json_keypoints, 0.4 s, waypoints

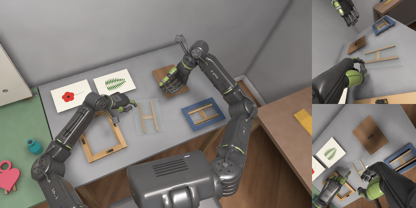R 493 -235 992, -12 89 -43, 17 -41 -90, 25, tips 15 26 124, 21 66 125, 4 67 125, -12 68 122, -28 70 110. L 516 -59 847, 1 -5 -100, -28 96 -5, 0, tips 33 -78 95, 29 -110 121, 5 -40 64, -10 -38 58, -22 -37 55. Base. Camera -23 116 1908, 42 -27 -87, -43 -90 8
{"right": {"points": [508.1, -342.2, 1044.0, 489.4, -225.7, 1012.4, 497.0, -244.1, 972.1], "thumb": [15.0, 26.5, 124.3], "index": [20.9, 66.3, 125.2], "middle": [4.1, 66.7, 125.2], "ring": [-12.4, 67.6, 121.8], "little": [-27.7, 70.0, 109.7]}, "left": {"points": [514.3, -52.3, 966.3, 512.9, -49.0, 846.0, 518.4, -68.2, 847.0], "thumb": [32.6, -77.7, 94.6], "index": [28.8, -109.8, 121.1], "middle": [5.3, -40.2, 63.7], "ring": [-10.0, -37.5, 58.5], "little": [-22.1, -37.5, 54.6]}, "base": [0.0, 0.0, 0.000]}

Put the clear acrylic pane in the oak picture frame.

{"right": {"points": [475.4, -350.4, 1006.4, 489.7, -229.7, 993.3, 476.3, -241.8, 950.3], "thumb": [15.1, 25.5, 124.6], "index": [20.9, 67.0, 125.3], "middle": [4.1, 67.2, 125.5], "ring": [-12.5, 67.5, 121.8], "little": [-27.7, 69.8, 109.7]}, "left": {"points": [514.2, -52.1, 966.7, 512.8, -48.9, 846.4, 518.4, -68.0, 847.4], "thumb": [32.5, -77.7, 94.6], "middle": [5.3, -40.1, 63.8], "ring": [-10.0, -37.6, 58.4], "little": [-21.6, -37.9, 54.9]}, "base": [-0.1, -0.1, 0.000]}
